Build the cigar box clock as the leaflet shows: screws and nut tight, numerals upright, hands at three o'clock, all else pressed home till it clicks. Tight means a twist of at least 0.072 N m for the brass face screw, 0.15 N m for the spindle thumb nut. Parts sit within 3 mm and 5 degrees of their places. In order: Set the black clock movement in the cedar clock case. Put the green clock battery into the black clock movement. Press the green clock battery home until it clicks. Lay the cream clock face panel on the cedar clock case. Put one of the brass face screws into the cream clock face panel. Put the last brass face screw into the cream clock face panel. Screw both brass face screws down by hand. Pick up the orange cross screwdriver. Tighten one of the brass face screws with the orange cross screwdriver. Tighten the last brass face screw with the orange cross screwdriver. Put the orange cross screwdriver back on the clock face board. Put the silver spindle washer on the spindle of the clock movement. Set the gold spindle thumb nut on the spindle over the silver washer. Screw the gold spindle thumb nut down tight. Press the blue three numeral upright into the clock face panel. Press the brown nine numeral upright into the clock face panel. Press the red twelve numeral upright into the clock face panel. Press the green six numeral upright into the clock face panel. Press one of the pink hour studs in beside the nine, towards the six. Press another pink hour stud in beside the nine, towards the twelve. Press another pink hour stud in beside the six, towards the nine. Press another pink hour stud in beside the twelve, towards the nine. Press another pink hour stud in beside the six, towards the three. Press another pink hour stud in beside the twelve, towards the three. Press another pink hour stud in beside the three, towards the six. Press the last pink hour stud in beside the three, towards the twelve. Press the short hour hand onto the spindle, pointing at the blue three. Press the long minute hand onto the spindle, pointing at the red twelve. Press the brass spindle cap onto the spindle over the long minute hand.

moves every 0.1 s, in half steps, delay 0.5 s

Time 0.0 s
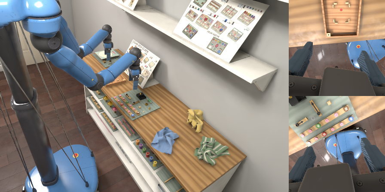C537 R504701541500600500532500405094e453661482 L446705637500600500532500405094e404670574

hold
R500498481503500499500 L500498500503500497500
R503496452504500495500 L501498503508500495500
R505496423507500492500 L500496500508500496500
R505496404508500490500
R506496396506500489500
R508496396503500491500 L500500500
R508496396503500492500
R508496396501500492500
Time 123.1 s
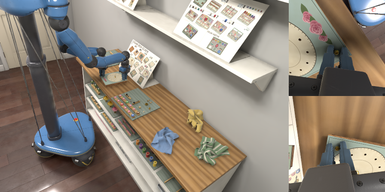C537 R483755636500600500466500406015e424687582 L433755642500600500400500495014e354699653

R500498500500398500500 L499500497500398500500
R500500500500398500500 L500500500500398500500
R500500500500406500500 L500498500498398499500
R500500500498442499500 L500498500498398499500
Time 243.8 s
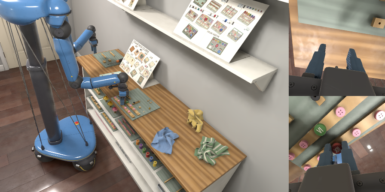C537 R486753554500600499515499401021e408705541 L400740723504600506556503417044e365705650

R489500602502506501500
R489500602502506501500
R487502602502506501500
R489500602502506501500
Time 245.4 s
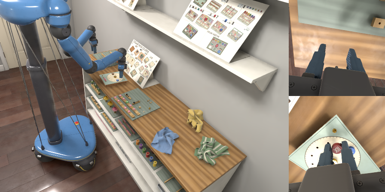C537 R475749641500600499498499400021e426692578 L400740723504600506556503417044e365706650

hold
R499508497
R499516497
R501518498
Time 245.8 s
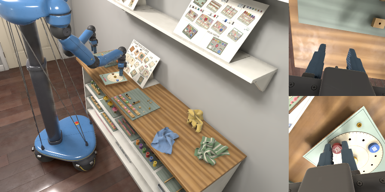C537 R475752648500600500498500400021e428688583 L400740723504600506556503417044e365706650

R501514498
R501510498
R501508498
R501500498
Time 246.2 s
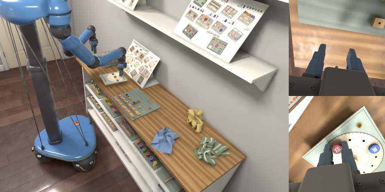C537 R474754647500600500498500400021e428688583 L400740723504600506556503417044e365706650

R499492497
hold
R500492500
R500494500
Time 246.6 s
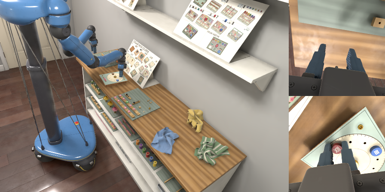C537 R475755647500600500498500400021e428688583 L399740723504600506556503417044e365705650

hold
hold
R500504500
R500506500500500500515
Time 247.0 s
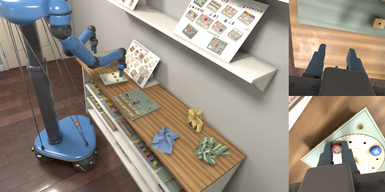C537 R475754647500600500497500400021e428689583 L400740723504600506556503417044e365706650

R500504500500500500507
hold
R498500499
hold
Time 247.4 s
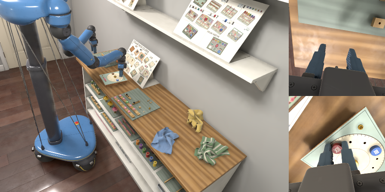C537 R475754647500600500498500400021e428689583 L400740723504600506556503417044e365706650

hold
R501496498
R503482486
R506470470500498500504
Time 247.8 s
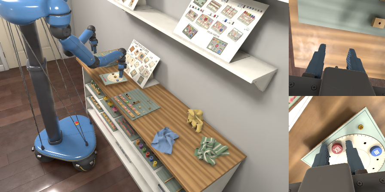C537 R475755647500600500498500400036e428688583 L400740723504600506556503417044e365705650

R512478443500496500500
R521492414500494500500
R523500400500494500500
R523500400498494499500
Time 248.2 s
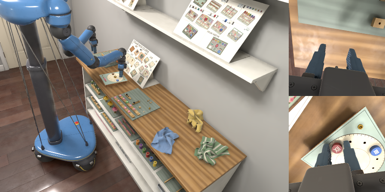C537 R475753646500600500498500400028e428689582 L400740723504600506556503417044e365706650

R523500402498494499500
R523500402
R523502402500496500500
R523502402498494499500
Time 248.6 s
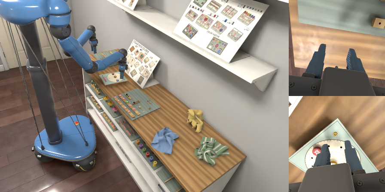C537 R480750627500600501502501400032e425696570 L400740723504600506556503417044e365706650

R523500400498494499500
R523498400500494500500
R523500402500494500500
R523500402498496499500
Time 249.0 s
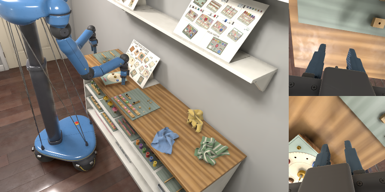C537 R485750605500600501506501400032e421700558 L400740723504600506556503417044e365705650

R523500402498496499500
R523502406498494499500
R520504420
R516506438498498499500
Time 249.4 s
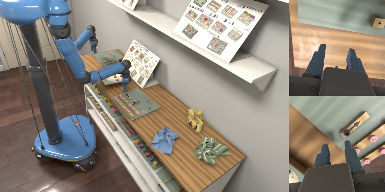C537 R490750583500600501510501401032e418703550 L400740723504600506556503417044e365705650

R508504465
hold
hold
hold
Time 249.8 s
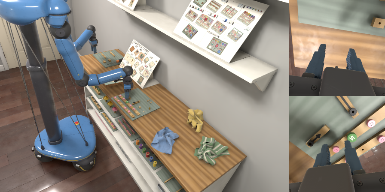C537 R495751563500600501514501401032e418703545 L400740723504600506556503417044e365706650

hold
hold
R500516500499498502500
R498530499
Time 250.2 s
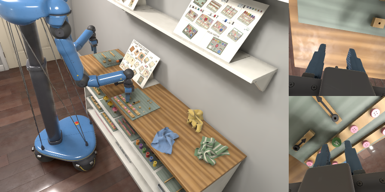C537 R495751561500600500514500401032e418703544 L400740723504600506556503417044e365706650

R498530499500498500500
R500522500
R500512500
hold
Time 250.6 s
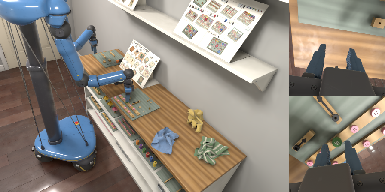C537 R495754561499600500515500401032e418703544 L400740723504600506556503417044e365705650

hold
R500498500500500500468
hold
R500500500
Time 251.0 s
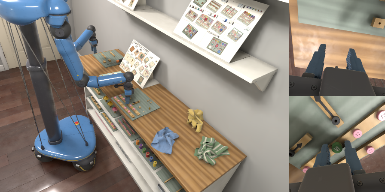C537 R495758561500600500515500401032e417703544 L400740723504600506556503417044e365706650

hold
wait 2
R500496500
R500474500
R495454507500502500500
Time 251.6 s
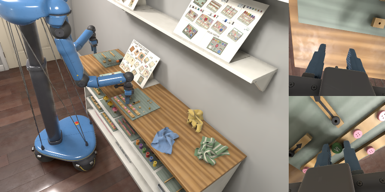C537 R495758561500600500515500401021e417703544 L400740723504600506556503417044e365705650

R478458537500504500500
R458472568500506500500
R449486583500506500500
R445496588502506501500
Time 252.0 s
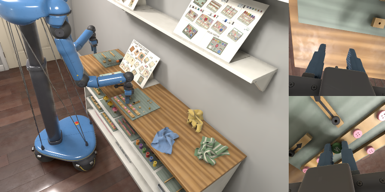C537 R495754561500600500515500401021e417703544 L400740723504600506556503417044e365706650

R444500590502506501500
R445502588502506501500
R445502588502506501500
R444500590502506501500
